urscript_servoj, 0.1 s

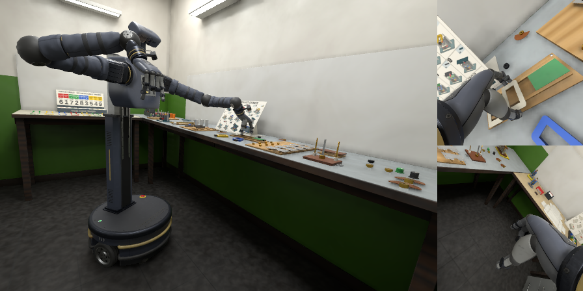R joints 76 89 -60 124 74 -76 44, 455 -395 1037, 0 0 -100, 99 -14 0, 61, tips 15 -6 125, 15 97 126, 6 43 74, -10 41 66, -21 39 60. L joints 69 34 -71 71 34 -92 92, 674 314 860, 1 1 -100, -53 -85 -1, 71, tips 16 -6 125, 24 -92 126, 6 -92 125, -10 -41 57, -22 -42 51. Torso joints 653. Base. Camera 945 -1033 1025, -32 93 -19, 94 34 8
servoj([1.3306, 1.5620, -1.0503, 2.1663, 1.2843, -1.3251, 0.7644]) # right
rq_move(93) # right
set_thumb([0.015, -0.006, 0.125]) # right
set_index([0.015, 0.097, 0.126]) # right
set_middle([0.006, 0.043, 0.074]) # right
set_ring([-0.010, 0.041, 0.066]) # right
set_little([-0.021, 0.039, 0.060]) # right
servoj([1.2001, 0.5887, -1.2347, 1.2464, 0.5858, -1.6104, 1.6016]) # left
rq_move(66) # left
set_thumb([0.016, -0.006, 0.125]) # left
set_index([0.024, -0.092, 0.126]) # left
set_middle([0.006, -0.092, 0.125]) # left
set_ring([-0.010, -0.041, 0.057]) # left
set_little([-0.022, -0.042, 0.051]) # left
set_torso([0.653])
set_base([0.000, 0.000, 0.0000])

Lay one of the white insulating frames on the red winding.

servoj([1.3320, 1.5618, -1.0490, 2.1660, 1.2859, -1.3269, 0.7636]) # right
set_index([0.015, 0.100, 0.125]) # right
set_middle([0.006, 0.043, 0.075]) # right
servoj([1.2787, 0.6056, -1.2299, 1.2796, 0.6324, -1.6810, 1.5693]) # left
rq_move(106) # left
set_thumb([0.016, -0.016, 0.125]) # left
set_index([0.024, -0.086, 0.126]) # left
set_middle([0.006, -0.087, 0.125]) # left
set_ring([-0.010, -0.042, 0.057]) # left
set_little([-0.021, -0.041, 0.052]) # left
